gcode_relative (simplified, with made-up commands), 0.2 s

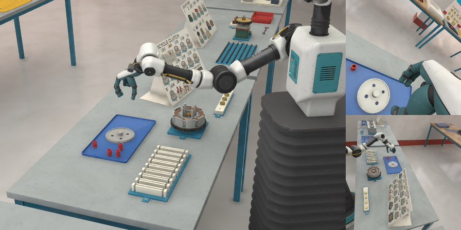R 697 -208 207, 0 0 -100, 81 -59 0, 47, tips 15 16 125, 23 78 125, 6 78 125, -10 40 66, -21 39 60. Base. Camera 722 1578 1054, -11 -88 -47, -99 12 1

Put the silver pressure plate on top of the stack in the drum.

G91 G1 X0.4 Y0.0 Z-16.1
